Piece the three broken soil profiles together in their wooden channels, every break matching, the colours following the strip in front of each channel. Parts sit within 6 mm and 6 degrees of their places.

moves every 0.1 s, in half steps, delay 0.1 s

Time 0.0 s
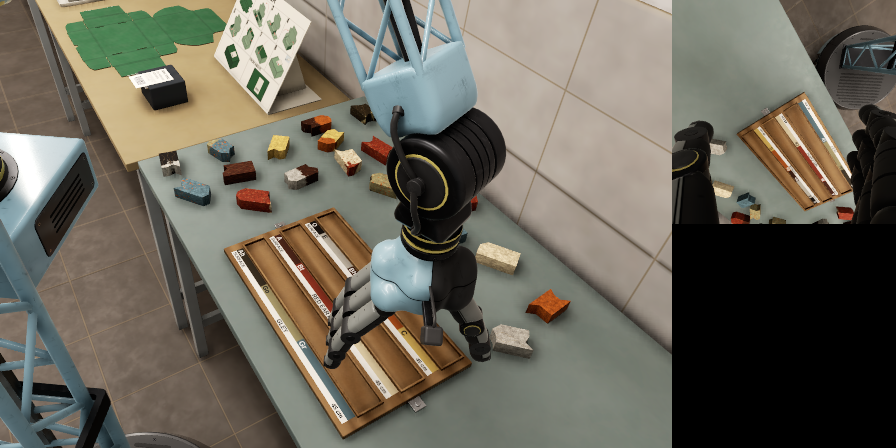C543 R527641352500600500400500508152t500408676i530590678m500590678r470590678e470482393

hold
B505500496
B517500484
B532499469
R500500504 B545498456
B554498449
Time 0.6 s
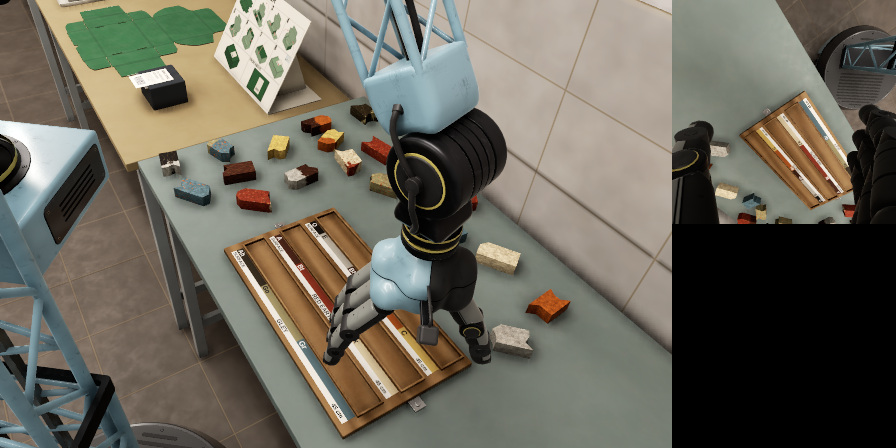C543 R528641352500600500401500514152t500408676i530590678m500590678r470590678e472482396

R500500498 B556497447
B553497449
B544498458
B531499472
B516499486
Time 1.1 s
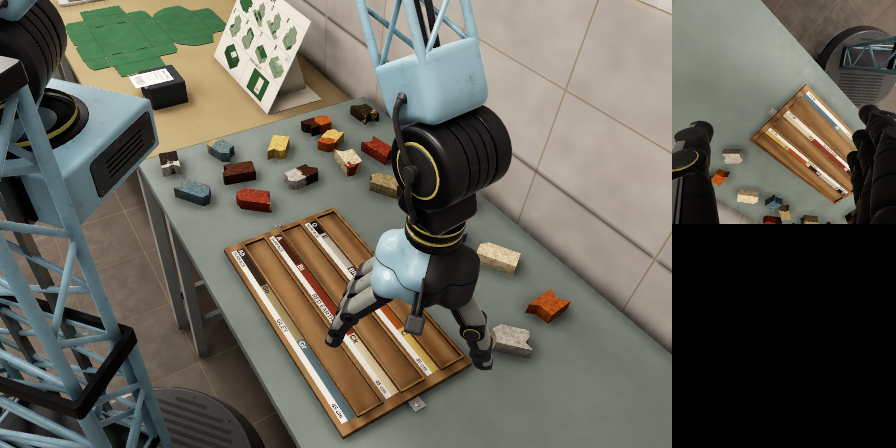C543 R529641354500600500405500531152t500408676i530590678m500590678r470590678e482482407

R498498500
R500500500
R500500500
hold
hold
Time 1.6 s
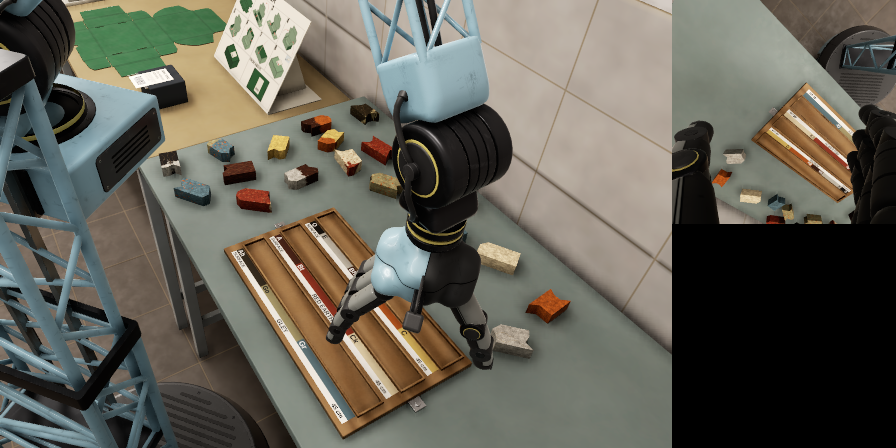C543 R529641355500600500405500533152t500408676i530590678m500590678r470590678e483482409

hold
R504502518500482500500t500502500i500498500m500498500r500498500
R508504541500462500500t500506500i500494500m500494500r500494500
R513508568500440500500t500509500i500491500m500491500r500491500
R516514586500424500500t500510500i500490500m500490500r500490500
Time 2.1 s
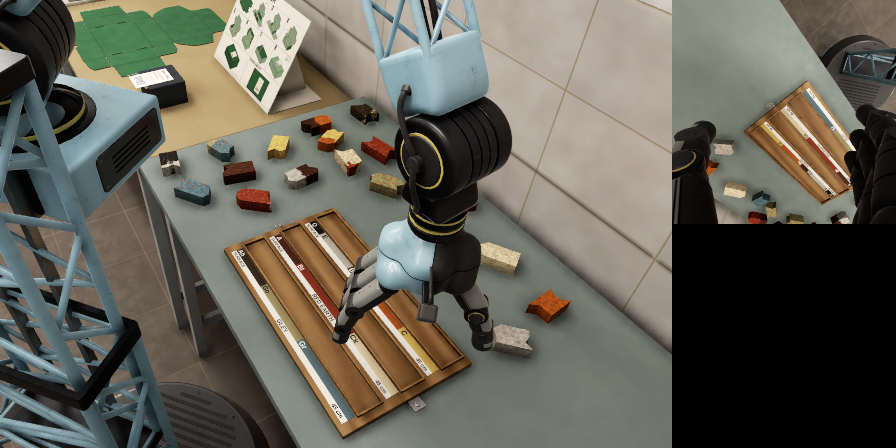C543 R530642360500600500401500514150t500412676i530585679m500585679r470585679e483481409

R520518602500408500500t500509499i500490499m500490499r500490499
R523522611502400500500t500508499i500490499m500490499r500490499e497498508
R525524615502396500500t500507500i500490500m500490500r500490500e502502504
R523526615502396500500t500507500i500490500m500490500r500490500e507506509
R523526615502396500500t500507500i500489500m500489500r500489500e513510513
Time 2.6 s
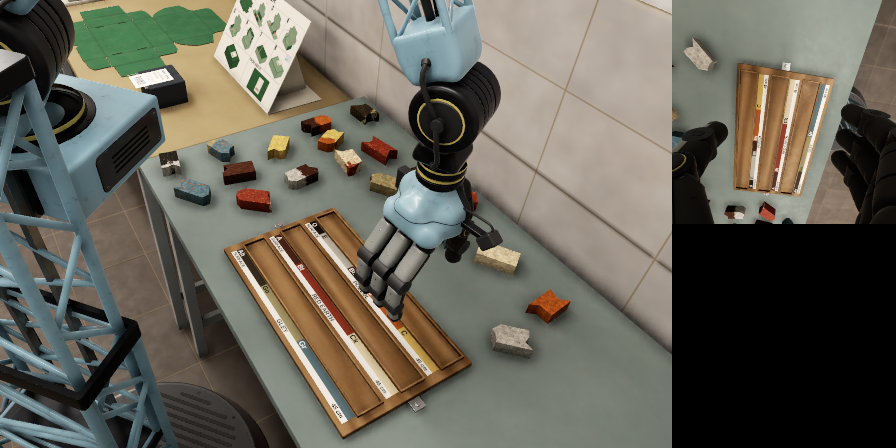C543 R536648388500600500427500431120t500425676i530569678m500569678r470569678e482480413

R523528617502396498500t500508499i500489500m500489500r500489500e519516514
R523532615502396498500t500508499i500489500m500489500r500489500e523520514
R523532615502396500500t500509500i500489500m500489500r500489500e527524517
R525532615502396500500t500509500i500489500m500489500r500489500e528528517
R523532615502396498500t500510500i500489500m500489500r500489500e530532519
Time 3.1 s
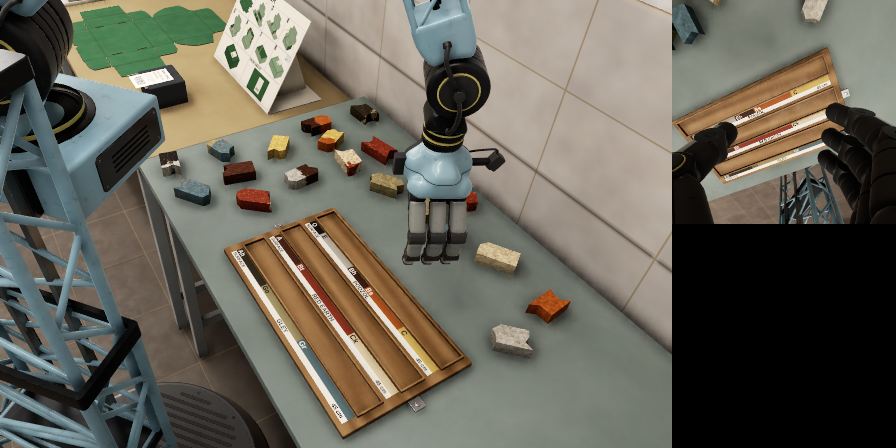C543 R542656419499600500517500401092t500436676i530552678m500552678r470552678e487485418

R521534615502396498500t500510500i500495500m500495500r500495500e532536519
R523534615502396500500t500510500i500495500m500495500r500495500
R523536615502396500500t500510500
R523538613502396498500t500500499i500499500m500499500r500499500
R523538613502396498500t500505500i500496500m500496500r500496500
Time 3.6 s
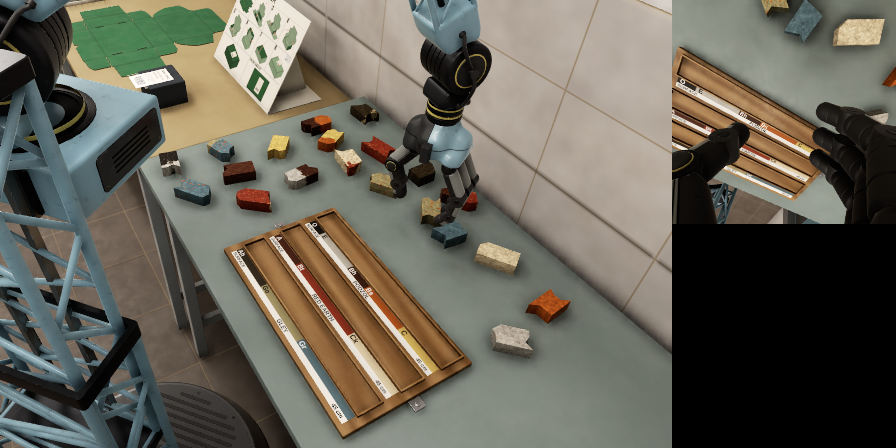C543 R549665450499600499591500459069t500450676i530543678m500543678r470543678e496495425

R523536613502394500500t500501500i500499500m500499500r500499500
R523538615502394500500t500505500e543564516
R523540615502396498500t500502500e543568516
R523540613502396498500t500508499i500496499m500496499r500496499e542574518
R523540613502396498500t500501500i500501500m500501500r500501500
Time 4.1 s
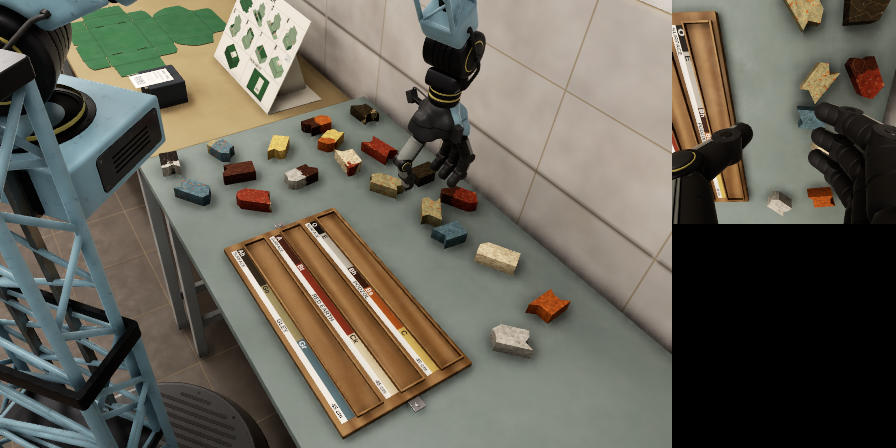C543 R555675480500600499584501554065t500453676i530541678m500541678r470541678e507512431

R521540611502398498500t500501500i500501500m500501500r500501500
R522540609502400498500t500500501
R522540605502404500500t500501500
R520538600502406500500e528594527
R519536594502412498500e521590530
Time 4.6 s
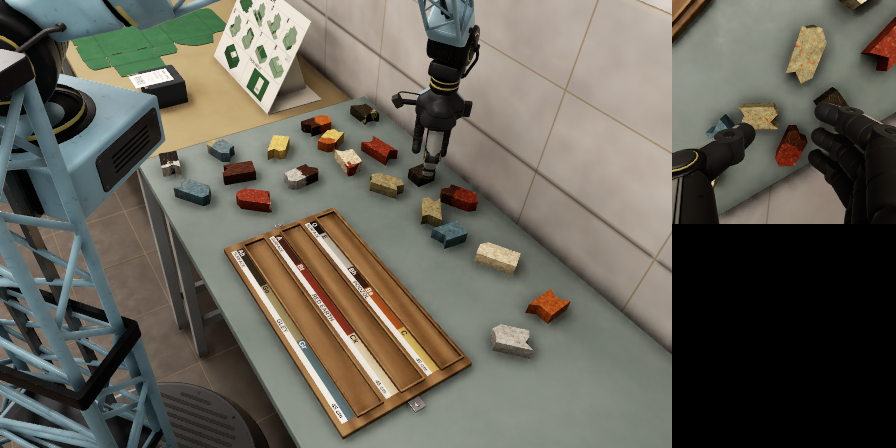C543 R561686510499600499506501600062t500456676i530541678m500541678r470541678e517535439

R517534588502418498500
R513528574502432498500
R509520551502452498500
R507510527502474498500
R503502510
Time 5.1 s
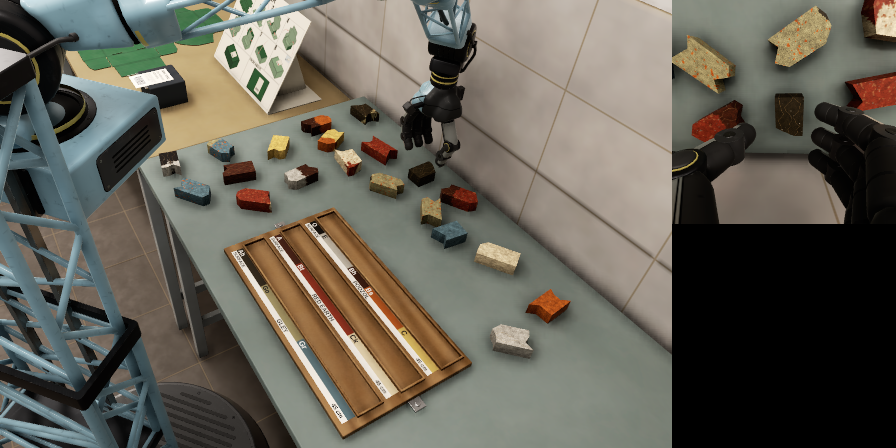C543 R565693529499600499448500585062t500456676i530541678m500541678r470541678e520555448

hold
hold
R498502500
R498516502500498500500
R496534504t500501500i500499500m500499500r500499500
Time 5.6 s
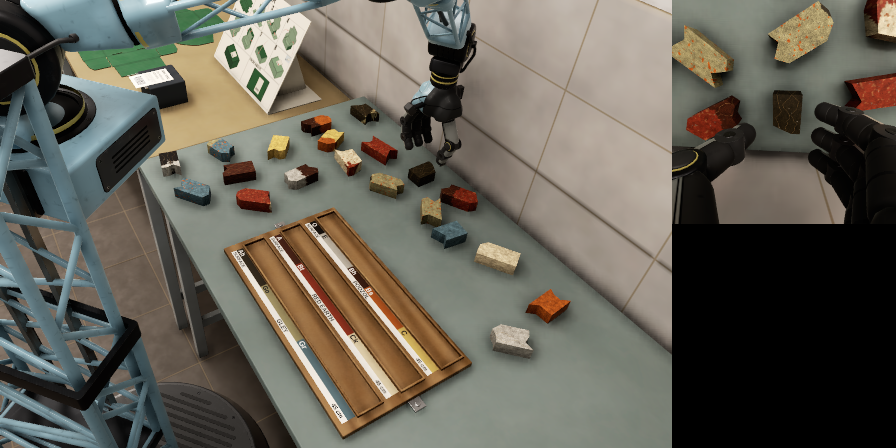C543 R565694529500600500446500584062t500456676i530541678m500541678r470541678e520556448

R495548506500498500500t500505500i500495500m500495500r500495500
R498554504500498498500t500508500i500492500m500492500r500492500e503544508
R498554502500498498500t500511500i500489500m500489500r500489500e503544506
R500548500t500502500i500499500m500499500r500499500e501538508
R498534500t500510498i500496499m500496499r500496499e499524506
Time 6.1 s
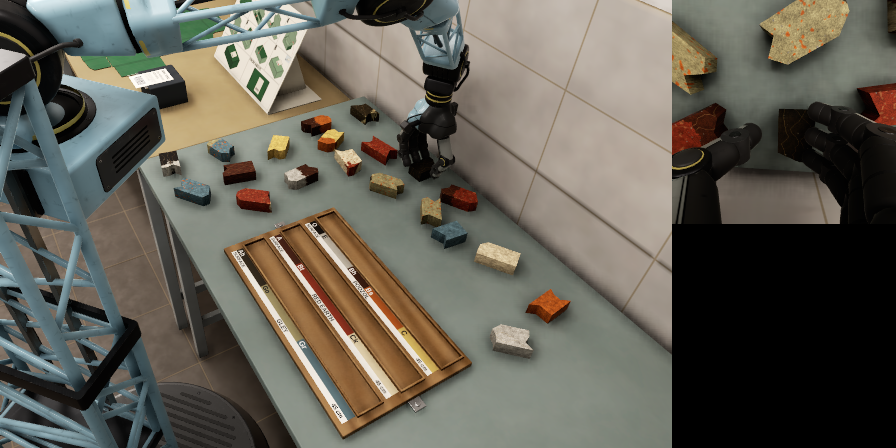C543 R564706531500600500444500583044t500464676i530533678m500532677r470532677e520566451

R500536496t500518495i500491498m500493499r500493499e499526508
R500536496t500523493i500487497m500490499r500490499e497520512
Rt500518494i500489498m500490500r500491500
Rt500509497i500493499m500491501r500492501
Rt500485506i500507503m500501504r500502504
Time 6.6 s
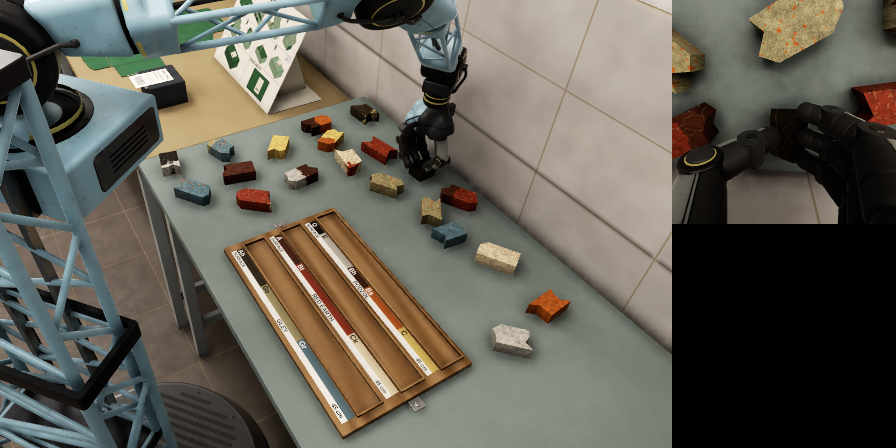C543 R564707532500600503444497582018t500484670i530521675m500525674r470525674e521568450

R505528488t500481507m500504505r500505505
R503512488t500480505i500512502m500511505r500511505
R503492492t500486501i500511500m500516505r500516504
R502472502494500499500t500489500i500511500m500519503r500519503
R501452514496498500500t500491500i500510500m500520502r500519501
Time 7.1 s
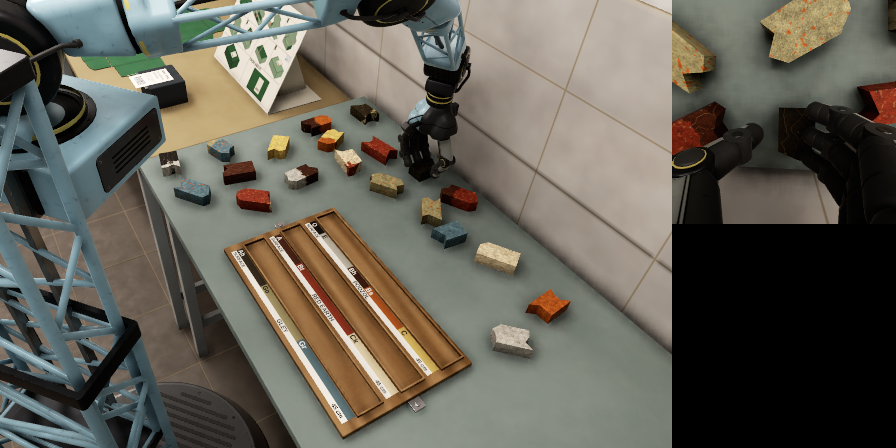C543 R565705530500600501444499583049t500463676i530534678m500536679r470536679e521566450

R499440526496498498500m500506499r500505499
R503444528498496498500m500498498r500497498
R504466520m500495498
Rm500497499
R500500498
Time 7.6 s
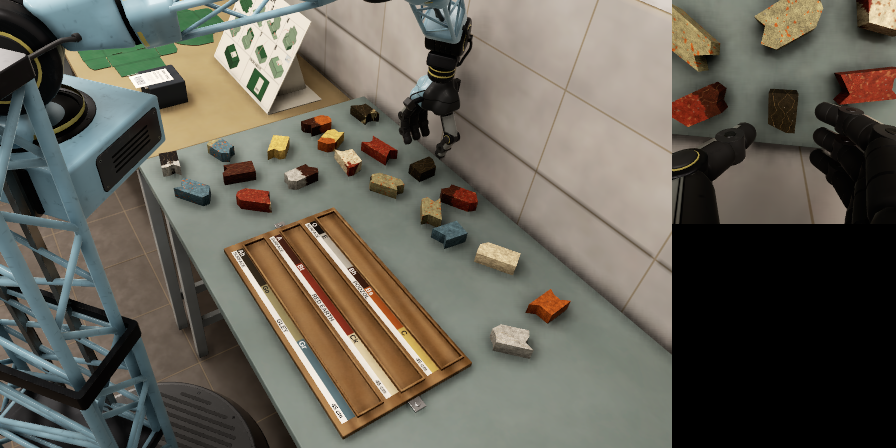C543 R565694536501600500442500581064t500456676i530542678m500543678r470543678e519558453

Rm500499500
R500502498
R502518498
R502536498500502502500t500502500i500498500m500498500r500498500e504534502
R500550498t500506500i500495500m500495500r500495500e505546507
R502556498t500509500i500492500m500492500r500492500e503548508
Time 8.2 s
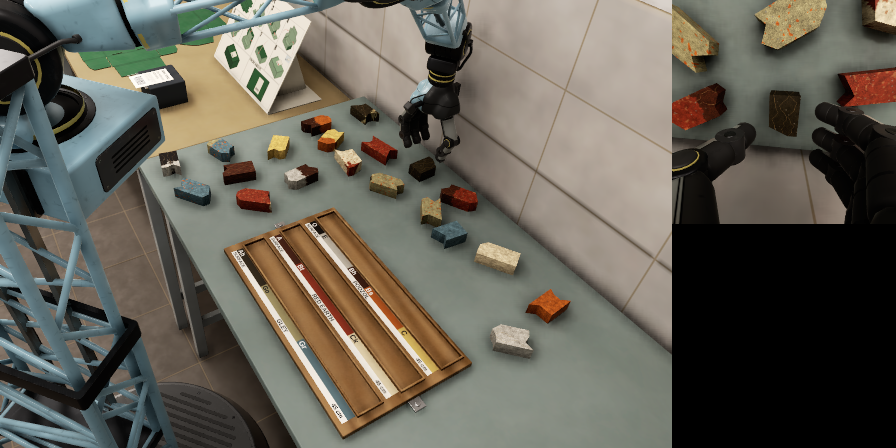C543 R565697536500600500442500582062t500456676i530542678m500542678r470542678e519562453

R500554498t500511500i500490500m500490500r500490500
R500548498t500506500i500495500m500495500r500495500
R500534500t500506500i500495500m500495500r500495500
R500520500t500502499i500499500m500499500r500499500
Rt500507498i500497499m500497499r500497499
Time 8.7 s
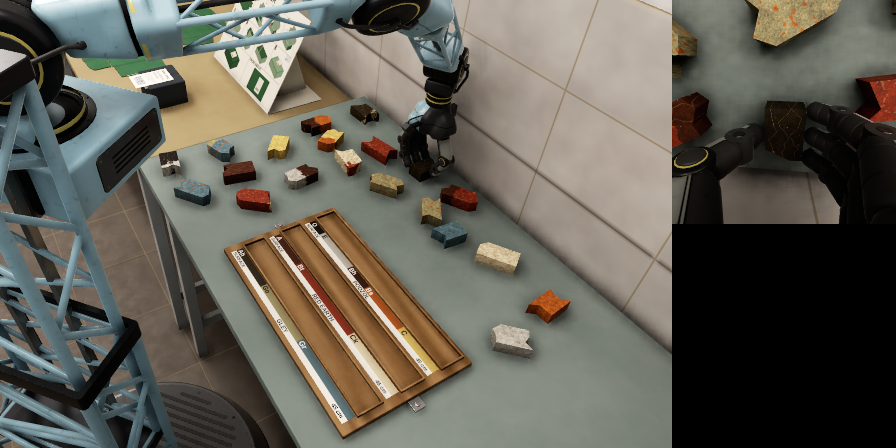C543 R566710535500600500443500582042t500467676i530532678m500533678r470533678e519572455

R498504500t500514496i500494499m500494499r500494499
Rt500516495i500492498m500493498r500492498
hold
R500498502t500514496m500492498
R500480502t500513496
R500460500m500493499
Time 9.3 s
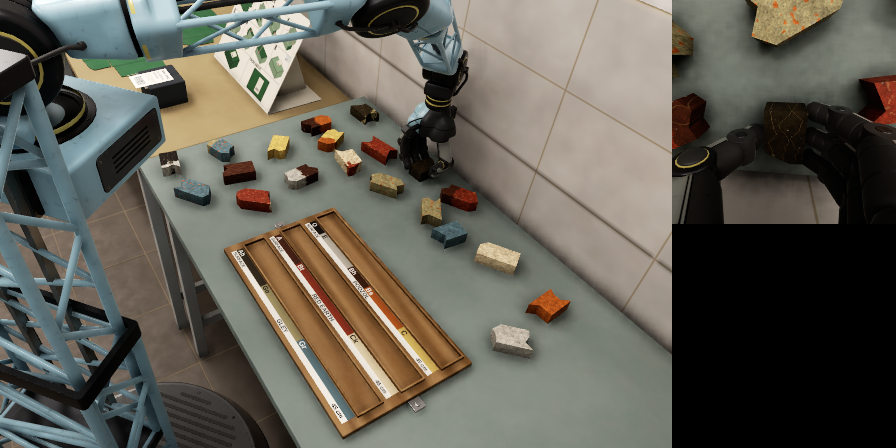C543 R566711535500600500443500582039t500469675i530531678m500531678r470532678e519573456

R494446495500502500500
R487442489500506500500e502444482
R468444475500516500500e503432472
R448448459500526502500
R425466440500536502500
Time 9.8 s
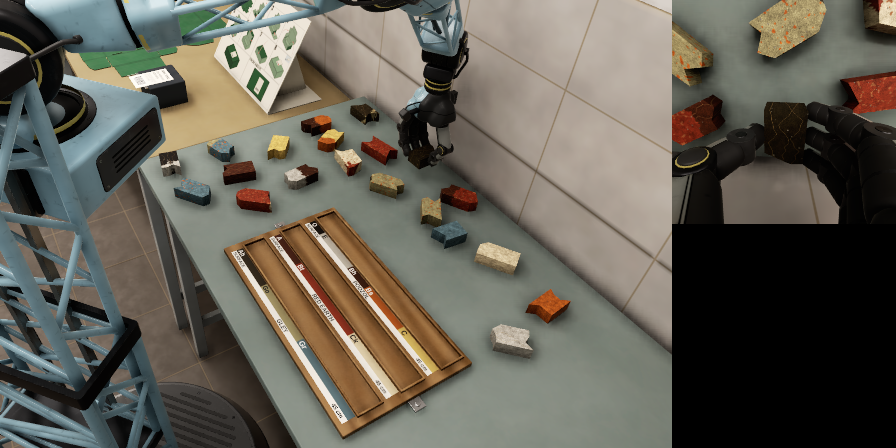C543 R562699533501600500448500585039t500469675i530531678m500531678r470532678e519559451

R414486431498542502500t500512497r500493499
R407498427498544502500
R407500427500544502500e477422494
R407500425500544502500i500493499e474428501
R407498425498544502500e467430513
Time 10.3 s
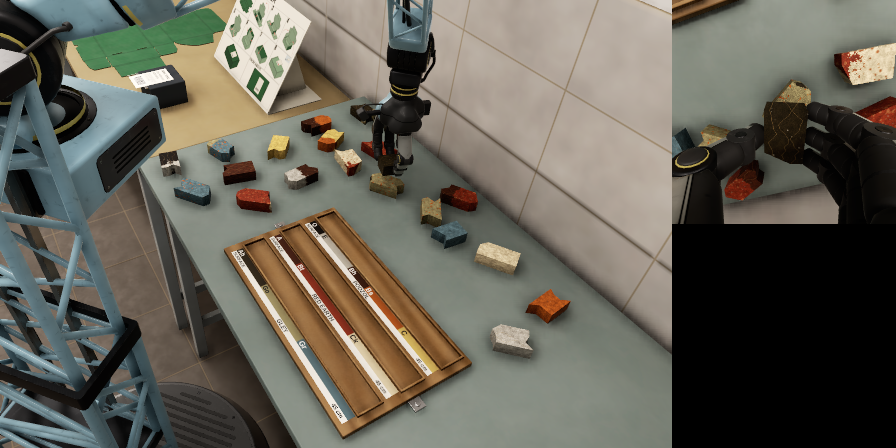C543 R540695515501600501482500598039t500469676i530531678m500531678r470531678e515536447

R407500427498544502500e461436526
R407500429498544502500t500511497i500494498m500494498r500494498e454440538
R407498427498546502500e447444551
R407498427498546502500m500494499e442452563
R410500429498542502500i500494499r500494499e437460572
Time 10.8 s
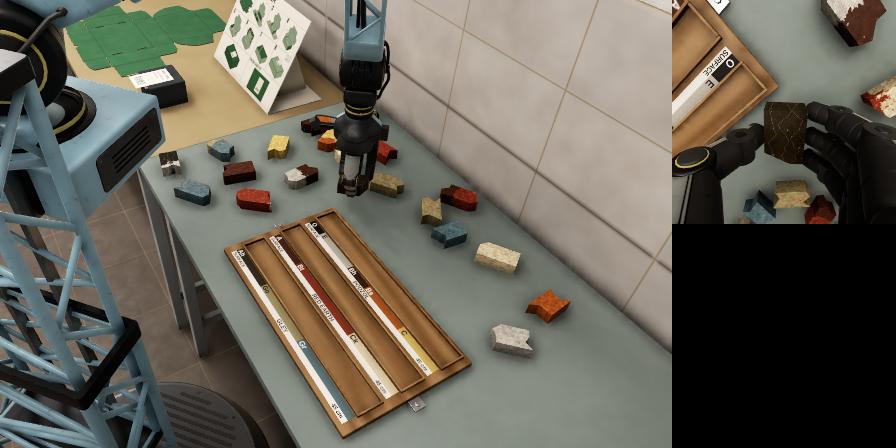C543 R515695495501600501524499597039t500469676i530531678m500531678r470531678e503518456

R414500431498540500500e434472578
R418500434498540500500e434482578
R414498431498542502500e434490578
R412500429498542500500e443500571
R412500429498542500500e454510562
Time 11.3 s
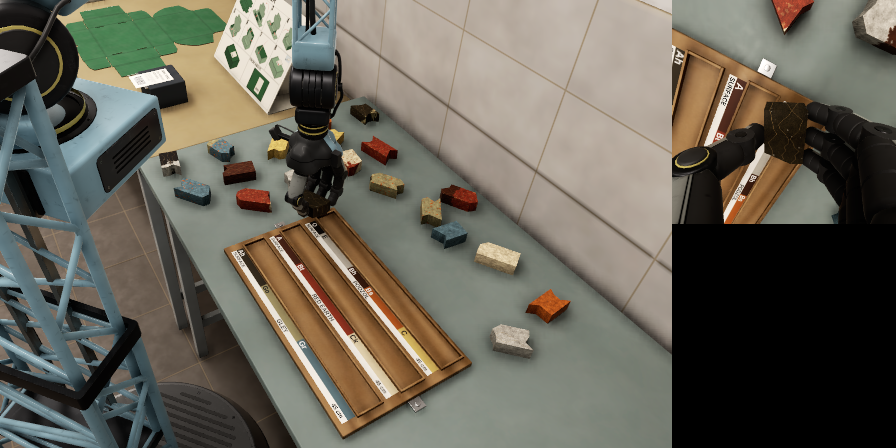C543 R493694477500600501559499581039t500469676i530531678m500531678r470532678e485511477

R415502427498540500500e465518553
R422504436498536502500e478524542
R439506450498530502500e489526531
R457506466498522500500e496524520
R476504480500512500500e499516510
